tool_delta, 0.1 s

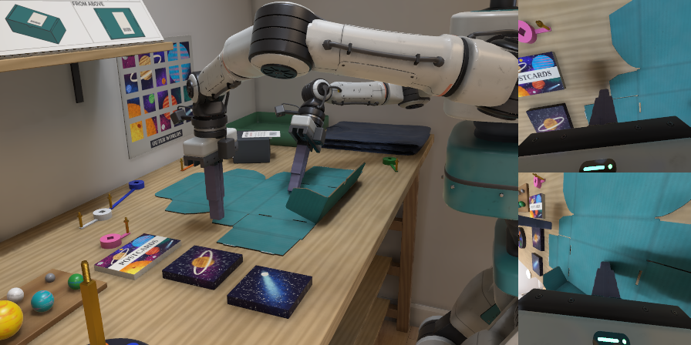R 70 400 1111, -27 81 -52, 34 58 74, 0. L -101 381 926, 1 100 1, 45 -1 89, 0. Base. Camera 1216, -1 31 95, 100 4 0

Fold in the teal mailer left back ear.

R496508516498498500501 L503499503501500500501 B500500500
